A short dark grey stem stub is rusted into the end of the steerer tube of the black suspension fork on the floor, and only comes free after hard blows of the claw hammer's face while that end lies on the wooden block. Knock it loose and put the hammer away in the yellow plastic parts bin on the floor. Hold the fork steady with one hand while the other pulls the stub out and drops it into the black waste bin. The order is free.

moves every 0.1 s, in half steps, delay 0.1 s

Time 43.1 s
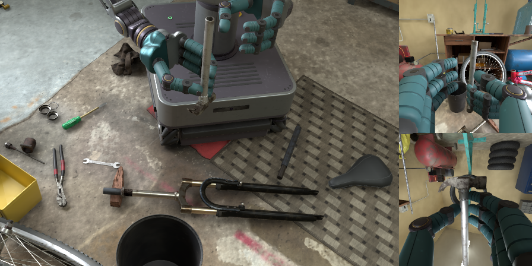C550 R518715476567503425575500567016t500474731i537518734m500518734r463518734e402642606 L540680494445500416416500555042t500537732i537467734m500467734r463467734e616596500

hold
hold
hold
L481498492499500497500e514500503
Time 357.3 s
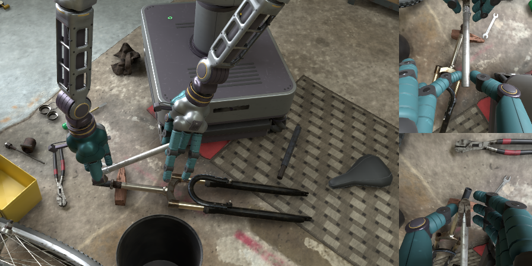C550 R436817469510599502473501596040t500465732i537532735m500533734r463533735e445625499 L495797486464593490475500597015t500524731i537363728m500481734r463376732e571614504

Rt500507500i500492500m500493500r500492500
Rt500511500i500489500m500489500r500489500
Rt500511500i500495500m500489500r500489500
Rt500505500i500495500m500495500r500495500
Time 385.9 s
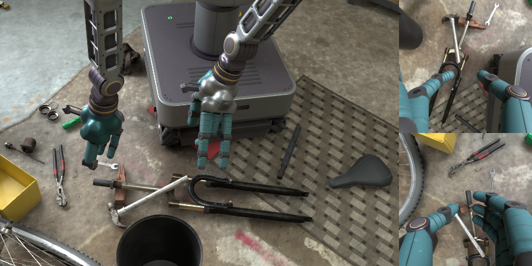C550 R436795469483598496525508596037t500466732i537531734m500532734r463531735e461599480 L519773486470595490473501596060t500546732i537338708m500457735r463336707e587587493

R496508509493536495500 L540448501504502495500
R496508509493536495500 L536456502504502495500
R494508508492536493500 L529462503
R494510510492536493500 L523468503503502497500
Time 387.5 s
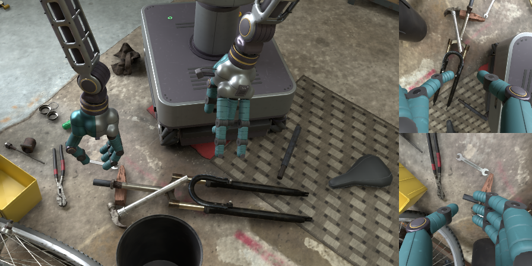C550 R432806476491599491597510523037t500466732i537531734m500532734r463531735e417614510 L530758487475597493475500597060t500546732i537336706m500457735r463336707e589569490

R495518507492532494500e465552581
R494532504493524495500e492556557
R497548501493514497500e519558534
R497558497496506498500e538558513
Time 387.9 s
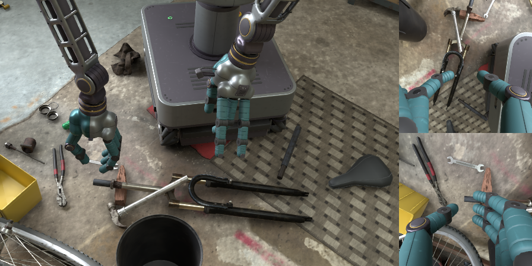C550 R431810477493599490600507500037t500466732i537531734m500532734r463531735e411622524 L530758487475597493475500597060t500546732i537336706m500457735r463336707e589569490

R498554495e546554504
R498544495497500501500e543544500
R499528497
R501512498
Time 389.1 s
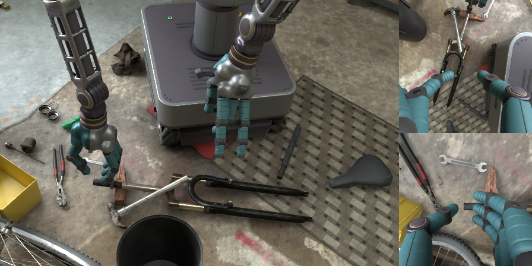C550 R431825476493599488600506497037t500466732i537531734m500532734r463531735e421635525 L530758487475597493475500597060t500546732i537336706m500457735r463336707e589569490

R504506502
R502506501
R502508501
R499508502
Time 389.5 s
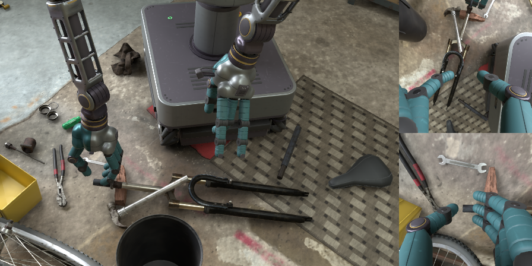C550 R431827476493599488600506497037t500466732i537531734m500532734r463531735e423637525 L530758487475597493475500597060t500546732i537336706m500457735r463336707e589569490

R499508502
R498508499
R500506500
R499494502
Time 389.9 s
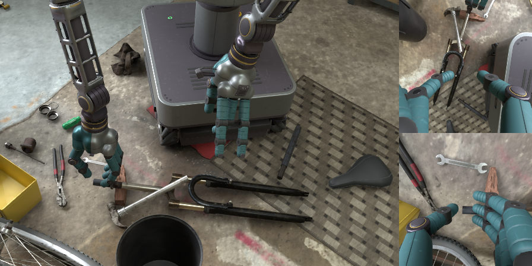C550 R431829475494599488600506497036t500466732i537531734m500531734r463531734e425639525 L530758487475597493475500597060t500546732i537336706m500457735r463336707e589569490

Rm500500501
hold
hold
hold
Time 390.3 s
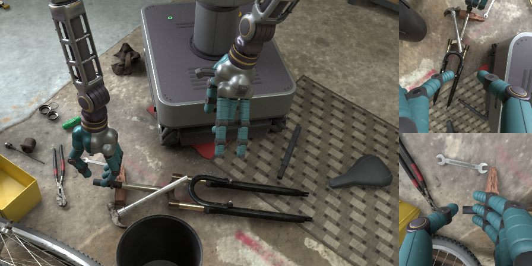C550 R431829475493599488600506497037t500466732i537531734m500531735r463531734e425639525 L530758487475597493475500597060t500546732i537336706m500457735r463336707e589569490

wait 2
R499502502
R499506502
R499510502r500501501
R499510502m500501501
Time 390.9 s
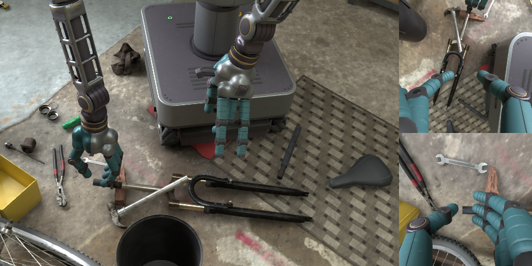C550 R431829475494599487600506497036t500466732i537531734m500530734r463530734e425639525 L530758487475597493475500597060t500546732i537336706m500457735r463336707e589569490

R497510501
R497512501r500503502
Rm500503502r500504502
hold
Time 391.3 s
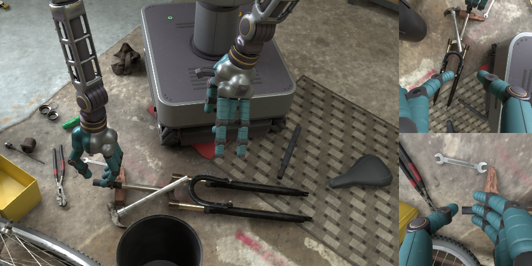C550 R431830475495599487600504497035t500466732i537531734m500529733r463529733e426640526 L530758487475597493475500597060t500546732i537336706m500457735r463336707e589569490

R497512503m500504503
Rm500504503r500505503
Rr500506503
Rm500505503
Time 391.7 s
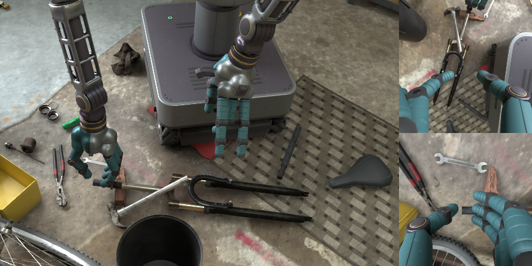C550 R431830475496599486600504498035t500466732i537531734m500530733r463529734e426640526 L530758487475597493475500597060t500546732i537336706m500457735r463336707e589569490

Rm500505504r500506503
hold
Rm500505504r500507503
R499514502
R495516502m500506503
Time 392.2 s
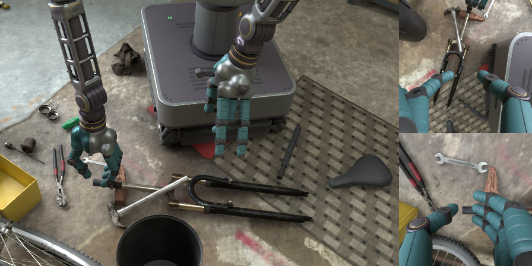C550 R431829475496599486600504497036t500466732i537531734m500530734r463530734e425639526 L530758487475597493475500597060t500546732i537336706m500457735r463336707e589569490

R490516503
R488516504r500507502
R488516502m500505503r500506502
R490516503m500503503
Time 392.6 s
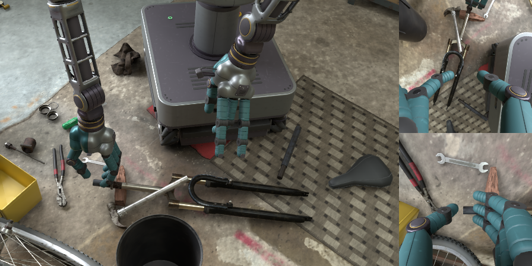C550 R430829475497599486600503498039t500466732i537531734m500533734r463533735e425639526 L530758487475597493475500597060t500546732i537336706m500457735r463336707e589569490

hold
Rm500501503r500503502
Rm500500503r500502502
hold
Rm500499502r500501501
Rm500499502r500501501
R492518503
R486518503m500498502r500500501
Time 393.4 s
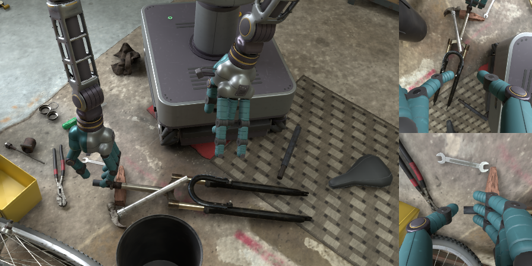C550 R430829475497599486600503498039t500466732i537531734m500534735r463533735e425639526 L530758487475597493475500597060t500546732i537336706m500457735r463336707e589569490

R483518504
R479518504m500497502r500499500
R476518505m500496501
R474518505m500495501r500497499
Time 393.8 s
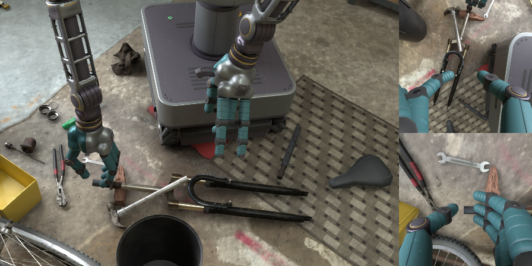C550 R429829475498599486600502498040t500466732i537531734m500535736r463535736e424639527 L530758487475597493475500597060t500546732i537336706m500457735r463336707e589569490

R476518505m500493500
R479520504m500491500r500494499
Rm500490499r500492498
Rm500489499r500491498
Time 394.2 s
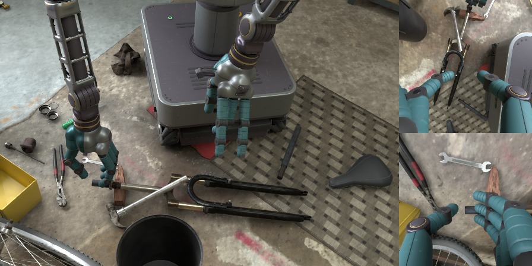C550 R428829475499599486600501498043t500466732i537531734m500537736r463537736e424639527 L530758487475597493475500597060t500546732i537336706m500457735r463336707e589569490

Rm500488499r500490498
Rm500487499r500489498
Rm500487499
Rm500486498r500489497
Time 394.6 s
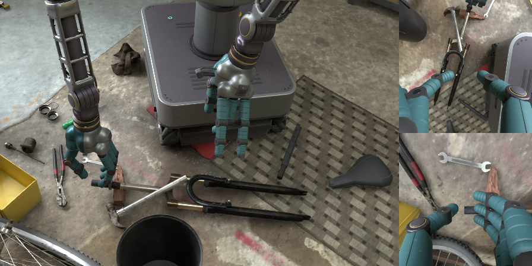C550 R428829475499599486600501498041t500466732i537531734m500535735r463535735e424639527 L530758487475597493475500597060t500546732i537336706m500457735r463336707e589569490

Rr500489497
R482520506
R482520506m500489499
hold
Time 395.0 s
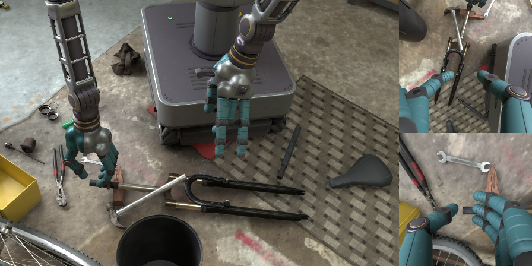C550 R427830474498599486600502498036t500466732i537531734m500530734r463530734e424640527 L530758487475597493475500597060t500546732i537336706m500457735r463336707e589569490

hold
R486520507m500494501r500496500
Rr500497500
Rm500497502r500499501
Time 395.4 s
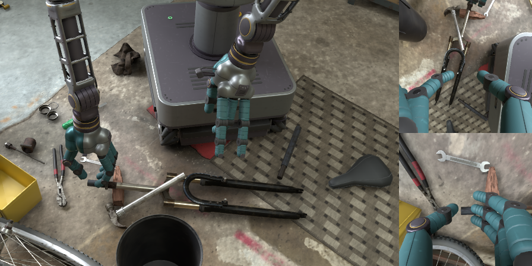C550 R427830474498599485600502498032t500466732i537531734m500527733r463527733e425640527 L530758487475597493475500597060t500546732i537336706m500457735r463336707e589569490

R491518507m500498502r500500501 L508494501
R497518507m500499503r500501502 L523488501
R504514506m500501503r500502502 L540482501501500498500
R508508507m500502504r500504503 L555478503
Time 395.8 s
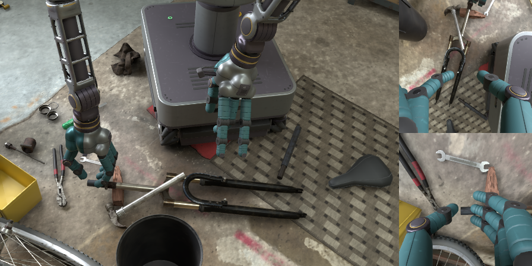C550 R427830474497599485600503498031t500466732i537531734m500525733r463526733e425640527 L532757487475597493475501597060t500546732i537336706m500457735r463336707e590568490

R510496508m500505504r500506503 L563474504
R511482509m500507504r500508503 L572472504501500498500
R516456509m500508503r500509502 L576470505
R516422504m500505500r500508501 L576468505502498496500
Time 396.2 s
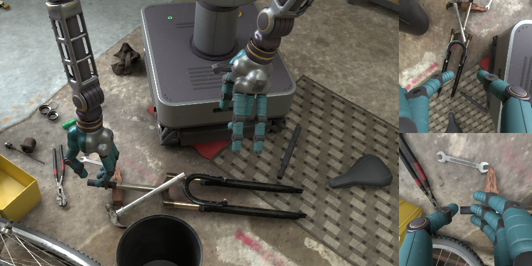C550 R428829475494599487600505497033t500466732i537531734m500527736r463527735e424638526 L544753487476597493475501597060t500546732i537336706m500457735r463336707e600563491

R517402496m500502498r500503500 L576468503
R528404496m500500498r500499499e442434498 L573470506503500497500
R545418490e461454501 L572474504
R556432484r500498499e479472498 L564476502
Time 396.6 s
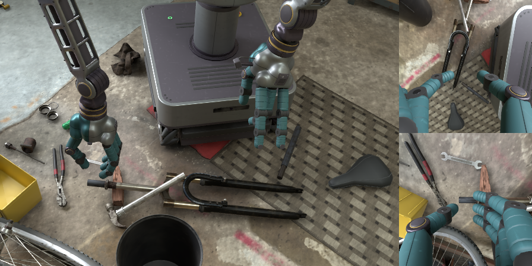C550 R432812475493599487600507497037t500466732i537531734m500531735r463534735e411626527 L559747488478597493475501597060t500546732i537336706m500457735r463336707e611555493

R566446477e493492501 L555478503501500498500
R566456477e503500499 L548480504502500496500
R558464480e507500492 L540484503
R551470482e511496485 L532486502
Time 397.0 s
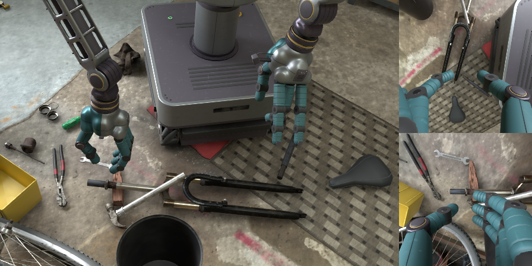C550 R444801472493599488600507497037t500466732i537531734m500531735r463532735e407622528 L571742488479598494475500597060t500546732i537336706m500457735r463336707e619550495

R534478490e508498486 L523492503
R517488496e506500492 L511494500
Re503500497
hold
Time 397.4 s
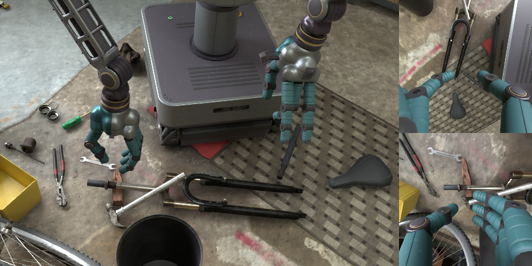C550 R451797469493599488600507497037t500466732i537531734m500531735r463532735e408621525 L576741488479598495475500597060t500546732i537336706m500457735r463336707e622548496

R500496500498500499500
R502496501
hold
Rt500499500i500501500m500501500
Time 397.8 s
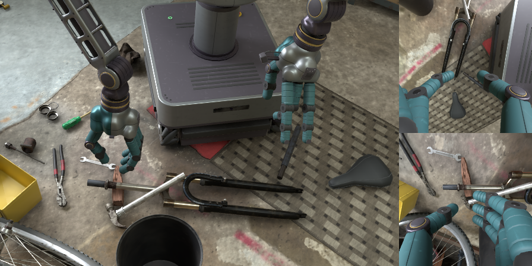C550 R451797469493599488600506497037t500466732i537531734m500531735r463532735e408621526 L576741488480598495475500597060t500546732i537336706m500457735r463336707e621548496

Rt500487504i500518505m500512503r500518504
Rt500459509i500562506m500539507r500552508
Rt500435505i500600491m500564504r500595494
Rt500428497i500607470m500565498r500599479
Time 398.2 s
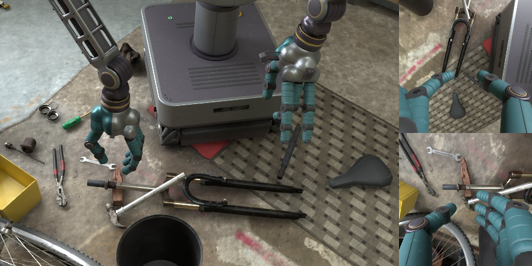C550 R451797469493599488600506497062t500454736i537552740m500544739r463550740e408621526 L576741488480598495475500597060t500546732i537336706m500457735r463336707e621548496

Rt500451493i500575467m500547493r500578468
Rt500473493m500527493
Rt500488496i500514489r500518486
Rt500492497r500510492
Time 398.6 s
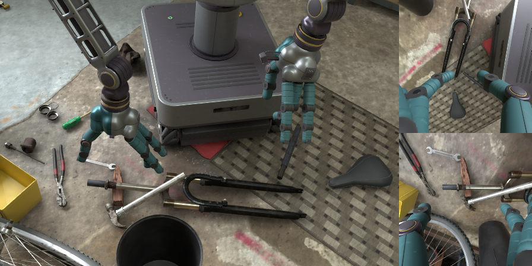C550 R451797469494599488600506497195t500388734i537661710m500611736r463655715e408621526 L576741488480598495475500597060t500546732i537336706m500457735r463336707e621548496

Rt500493498m500502500
Rt500496498i500504497
R500496500500494500500t500506500i500503497m500495501
R500496500503474503500t500513500m500489500
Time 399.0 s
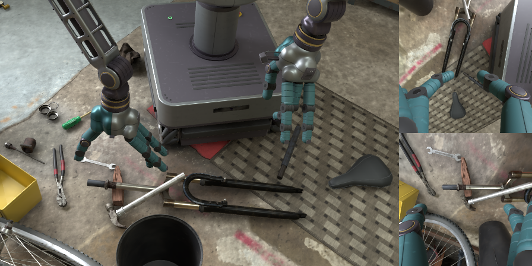C550 R451797469493599488600506497202t500380732i537662709m500617734r463664706e408621526 L576741488480598495475500597060t500546732i537336706m500457735r463336707e621548496

R500496500503450508500t500512500m500488500
R502496501504420510500t500510499m500490499
R501496503508400512500t500507500m500489500
R501496503509392515500t500506500m500489500
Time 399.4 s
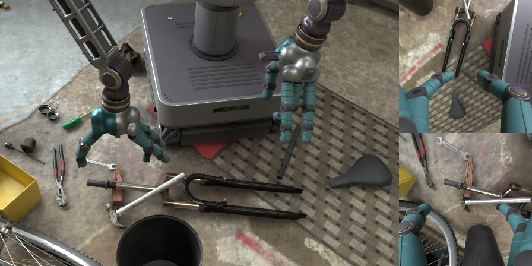C550 R451797469493599487595510530182t500393732i537664706m500604735r463665706e411617518 L576741488480598495475500597060t500546732i537336706m500457735r463336707e621548496

R499496502509390515500t500506500m500488500
R498496504509390515500t500507500m500489500
R498494499509392515500t500508500m500488500e589458413
R501496503509392515500t500508500m500488500
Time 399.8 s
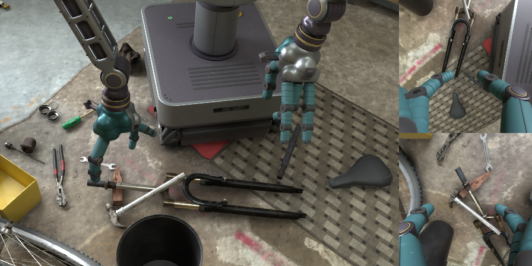C550 R451797469493599487543515589161t500401732i537664706m500590735r463665706e422607502 L576741488480598495475500597060t500546732i537336706m500457735r463336707e621548496

R499494502509392515500t500508500m500488500
R498496504511392515500t500508500m500488500
R499494502511394515500t500509500m500488500
R502496501509398515500t500509500m500488500
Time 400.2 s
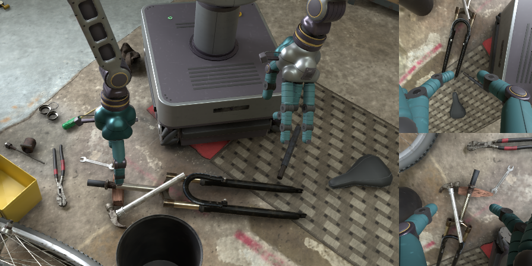C550 R451797469494599486465511593138t500410732i537664706m500576735r463665706e437601490 L576741488480598495475500597060t500546732i537336706m500457735r463336707e621548496

R499496502508410512500t500510500m500488500
R501496503506446507500t500510500m500488500
R499496502t500510500m500488500
Rt500510500m500488500
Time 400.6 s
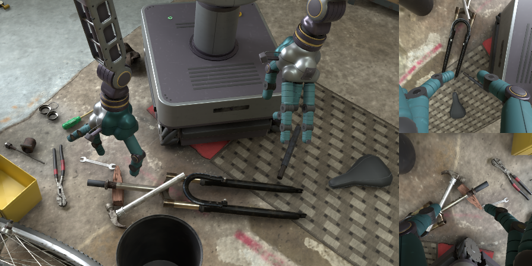C550 R451797469494599487416502554113t500420732i537664706m500561735r463665706e447600485 L576741488480598495475500597060t500546732i537336706m500457735r463336707e621548496

Rt500510500m500488500
Rt500510500m500488500
Rt500511500m500488500
R504496502499498502500t500511500m500488500
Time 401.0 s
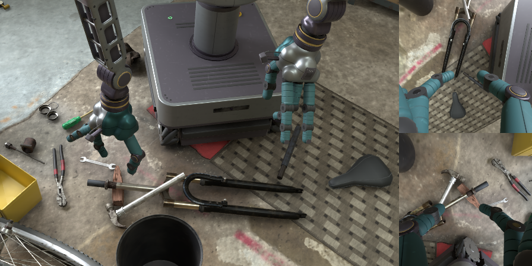C550 R451797469494599488416502555088t500431732i537664706m500547735r463665706e448599484 L576741488480598495475500597060t500546732i537336706m500457735r463336707e621548496

R511494500501484503500t500512500m500488500
R520490498501470503500t500512500m500495500
R526488495500464504500t500512500m500495500
R525488497500462504500t500513500m500498500
